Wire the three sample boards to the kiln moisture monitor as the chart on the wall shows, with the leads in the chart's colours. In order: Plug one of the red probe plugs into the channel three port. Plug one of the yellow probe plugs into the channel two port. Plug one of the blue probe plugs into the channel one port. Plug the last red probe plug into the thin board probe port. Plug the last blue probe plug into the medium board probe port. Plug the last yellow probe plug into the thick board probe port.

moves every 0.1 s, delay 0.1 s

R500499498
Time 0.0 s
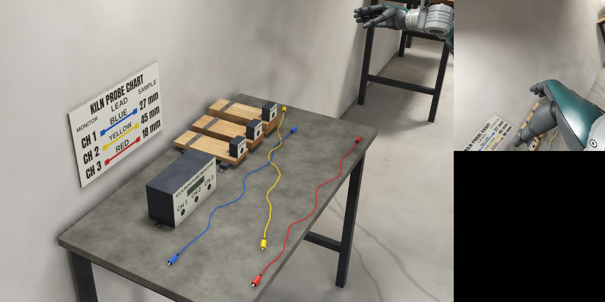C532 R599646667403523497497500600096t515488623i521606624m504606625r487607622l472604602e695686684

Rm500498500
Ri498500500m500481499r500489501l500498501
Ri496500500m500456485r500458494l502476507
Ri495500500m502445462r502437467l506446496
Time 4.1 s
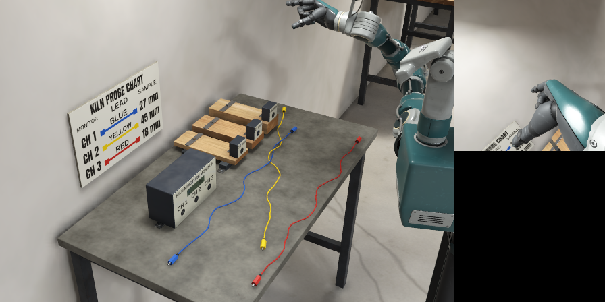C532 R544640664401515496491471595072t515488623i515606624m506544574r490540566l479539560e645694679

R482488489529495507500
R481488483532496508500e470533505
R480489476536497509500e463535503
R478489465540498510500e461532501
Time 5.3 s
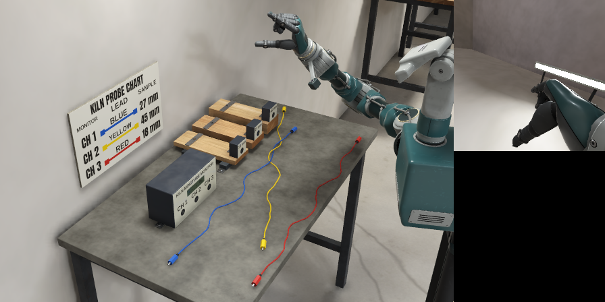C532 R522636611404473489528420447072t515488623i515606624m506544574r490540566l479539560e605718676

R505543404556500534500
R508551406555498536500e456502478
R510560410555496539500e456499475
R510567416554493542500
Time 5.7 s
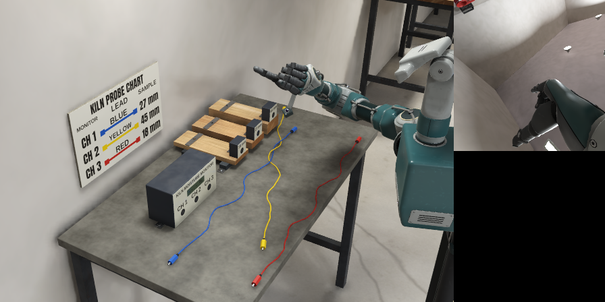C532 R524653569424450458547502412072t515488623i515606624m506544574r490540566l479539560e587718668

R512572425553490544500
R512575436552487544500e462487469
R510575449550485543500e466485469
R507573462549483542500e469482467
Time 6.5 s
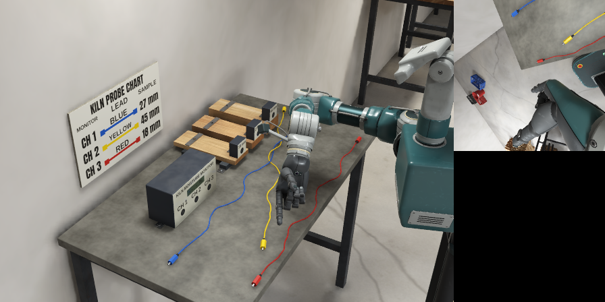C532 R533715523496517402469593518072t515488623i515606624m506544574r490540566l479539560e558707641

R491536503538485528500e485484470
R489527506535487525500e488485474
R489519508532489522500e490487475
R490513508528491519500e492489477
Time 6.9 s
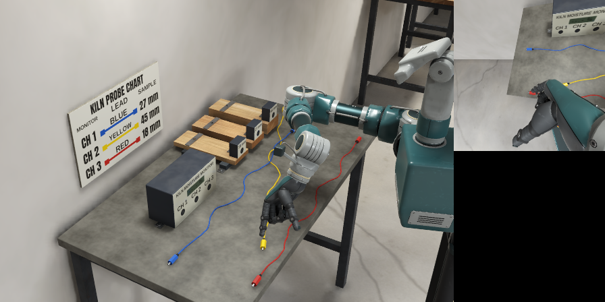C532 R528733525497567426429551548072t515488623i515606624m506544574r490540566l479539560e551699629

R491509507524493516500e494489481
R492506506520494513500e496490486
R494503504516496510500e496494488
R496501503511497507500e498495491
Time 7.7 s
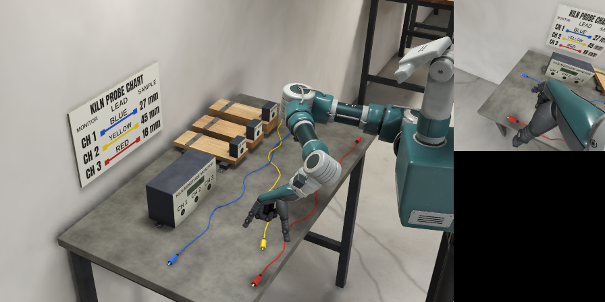C532 R522739531480590462413501549072t515488623i515606624m506544574r490540566l479539560e548693619

hold
R501499499
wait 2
R502499498
hold
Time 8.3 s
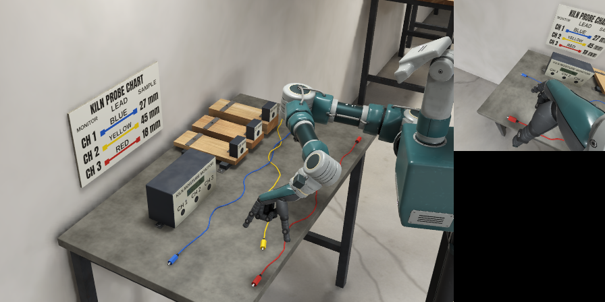C532 R522739531480591463413501549072t515488623i515606624m506544574r490540566l479539560e548693618

hold
hold
R501509499t500504501i500496501
R501520499t500510502i500491502
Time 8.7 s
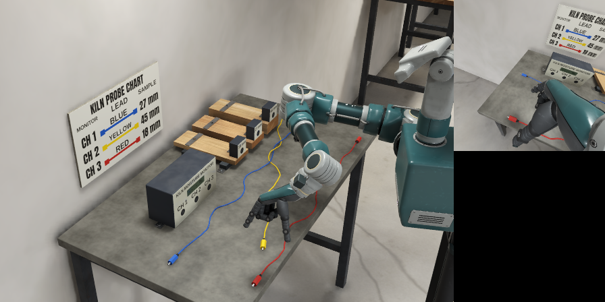C532 R522739530480591463413501549072t515488623i515605624m506544574r490540566l479539560e548693618

R501531499t500511501i500489501
R501538499t500511500i500487496
R501541499t500510495i500489492
R501540499t500510489i500488485
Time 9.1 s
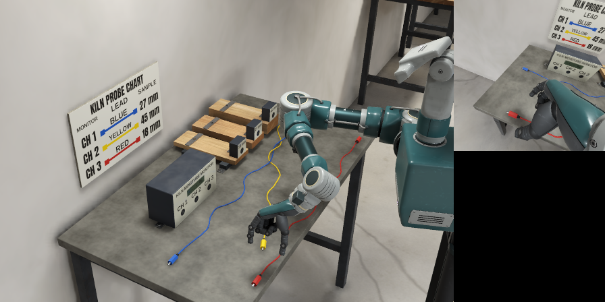C532 R522753530480591463413501549050t515502624i515589623m506544574r490540566l479539560e547699618

R501533500500501501500t501512483i501489486
R501524499t500509486i501490491
R501513499t500511492i501490497
R501505499t501511498i501495500
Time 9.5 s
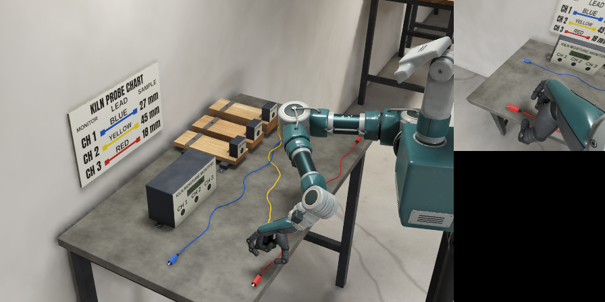C532 R522765530479591463413500549030t516515609i516576608m506544574r490540566l479539560e547707616

Rt501505500i501495500
hold
Ri500498500
Rt500500499
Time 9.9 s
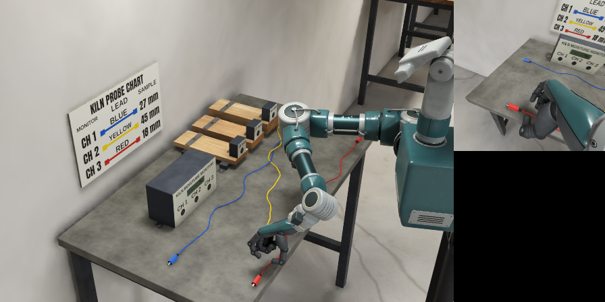C532 R522766530479591463413500549018t517523607i517568608m506544574r490540566l479539560e547708616

Rt500503500
Rt500501499i500497499l500500499
R500500498t500502500i500500499
R497506494i500501500
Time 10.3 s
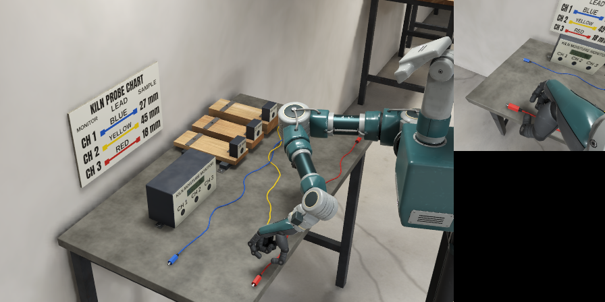C532 R522766530479591463413500549016t517525606i517567608m506544574r490540566l478539560e547708616

R492513489
R489518485l501500500
R488519484
R492518488
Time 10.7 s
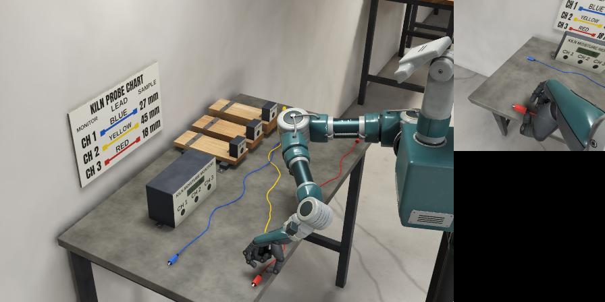C532 R518772526480591463413501549015t517526606i517568608m506544574r490540566l479539559e547711612

R496515493500499500500
R499513497
R500512499
R501507499
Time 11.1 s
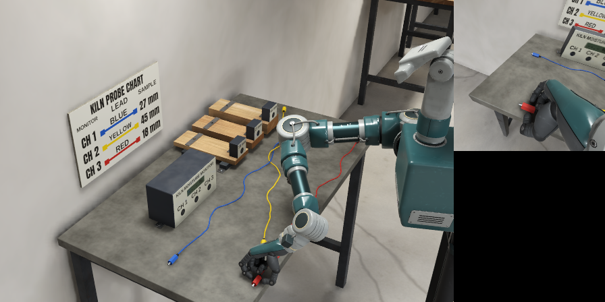C532 R516779523480591463413501549015t517526606i517568608m506544574r490540566l479539559e546715609

hold
Rt500505500i500495500
Rt500510501i501490501
Rt501509497i501492497m500500499r500501499l500500499
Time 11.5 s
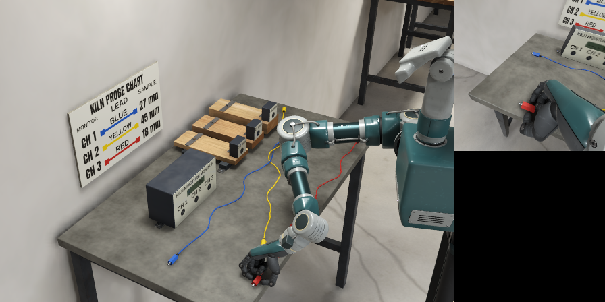C532 R516779523480591463413500549014t517526606i517567607m506544574r490540566l479539559e546716608

R501503500t502516492i503486492m500500497r500500497l500500498
Rt502521488i504482488m500500497l500500497
Rm500500497r500500497
Rm500500497r500500497l501501498
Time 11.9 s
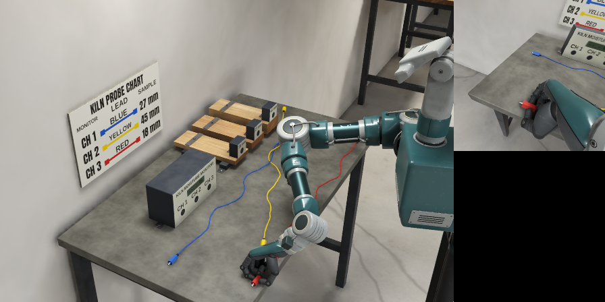C532 R516780523480591463413501549002t519536604i519560605m506544571r490540563l479539557e547716608

Rt502519489i504481490m500500497r500500497l501501498
Ri504482490m500500497r500500497l500501498
Rt502518489m500500497r500500497l500500498
Rt502517490i504483491m500500497l500500498
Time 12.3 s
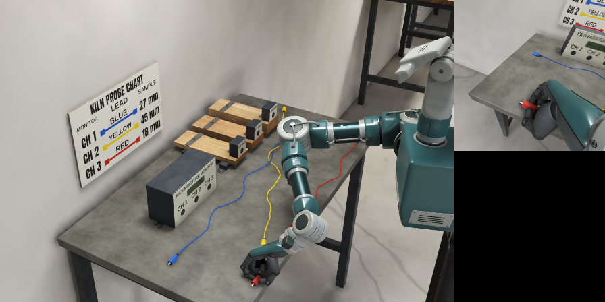C532 R516779523480591463413500549001t519536605i518560606m506544567r490540560l479540554e547716608

R500499500t501515491i503484492m500500497r500501498l500501498
R500493500i503485492m500501498
R499488500500501500500t501514491m500501498r499501498l500501499
R498484500499501500500t501510494i502489494r499501498l500501499
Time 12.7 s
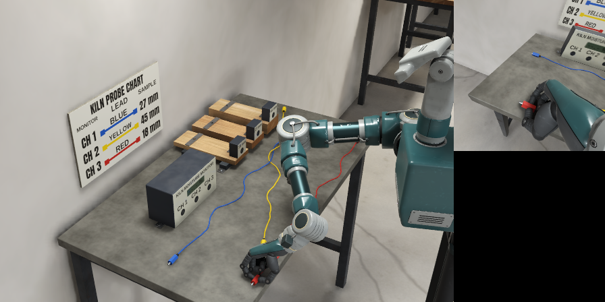C532 R516778523480591463413501549001t518536605i519560607m506545563r491541558l479541552e546715609

R492486502499504499500t500506497i501493497m500501498l500501498
R481489506498507499500t500503498i500496498r500501499
R469491509498511499500r500502499
R459491513497515499500t500504498i500494498m500499501
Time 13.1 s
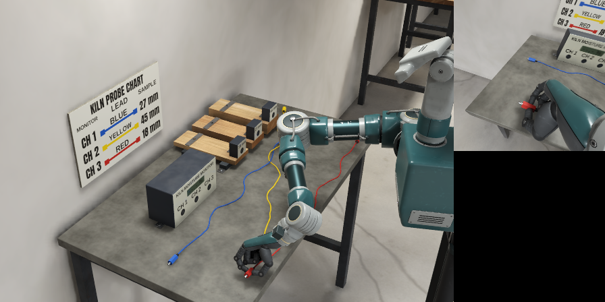C532 R510773525478590462417503555003t518536605i519560607m506546561r490542556l478542550e546712610

R453490514496517499500t500506498l500500501
R451489515496518500500
R451490515496518500500i501494497
R451490515495518500500t501505498i501495497
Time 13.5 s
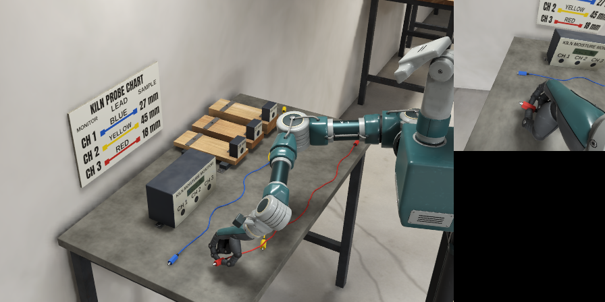C532 R489768531470588464433508574002t518536606i518560607m506545562r490543555l478542551e546711608

R456490521495520500500i501494497
R464491529495523499500t501507497i501493497
R481494538494524498500t501505498i501495498
R505498544494523497500e503506522
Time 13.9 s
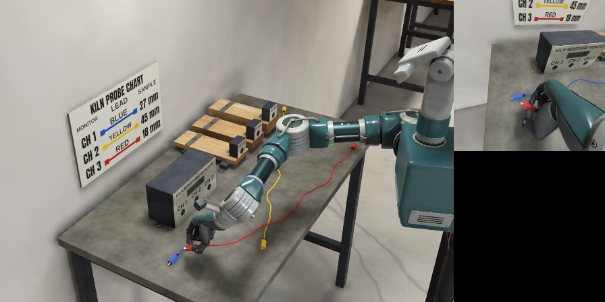C532 R471765542462587468459515590002t518536606i518560608m506545562r490543555l478542551e545711603

R522501547495521497500t500504498e506507534
R530502546495519497500e509507539
R531503545494518496500t500505498i501494497e512509540
R530505545494518496500t500506497i501493496
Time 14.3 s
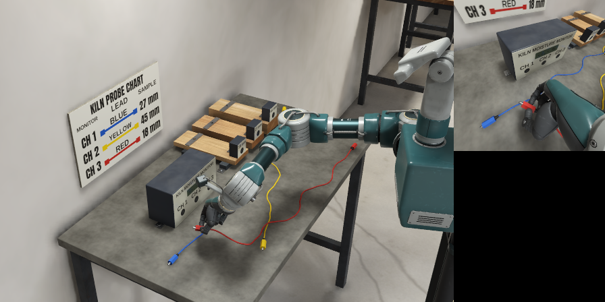C532 R479765562456586473489525596002t518536606i518560608m506545562r490543555l478542551e548713616

R528506546494517497500t501507497
R528506546494517497500t501508496i502492495
R526507547494517498500t501509496i502491495
R524507547494517498500
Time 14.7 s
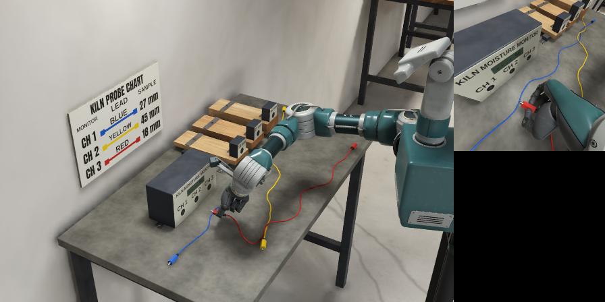C532 R491768583453585476515534593002t518536606i518560608m506545562r490543555l478542551e555717634

R521508546494516498500t500508496i501492495
R515508545495515499500t500505498i500495497
R505508538496512500500t500504499
R493506526498507500500i501496498
